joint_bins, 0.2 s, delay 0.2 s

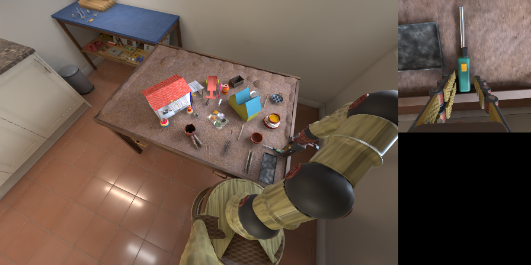R joints 42 21 41 92 1 26 -113, 414 -347 31, 0 1 -100, 94 -34 -1, 38. Torso joints 261. Base. Head 4 62. Camera 41 191 934, 46 4 -88, 7 -100 0

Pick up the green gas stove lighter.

128 128 128 128 128 128 128 73 128 128 128 128 128 128
